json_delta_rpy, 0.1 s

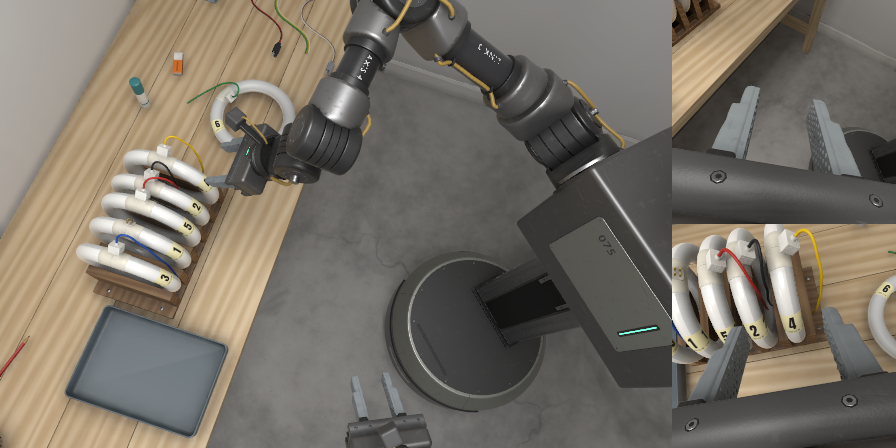R 607 -494 290, 49 -50 -71, -71 -71 1, 60. L 548 -45 309, -25 -79 -56, -93 36 -9, 39. Camera 671 -91 1141, -22 -24 -95, -89 46 9

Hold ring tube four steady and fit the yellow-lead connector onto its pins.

{"done": true}
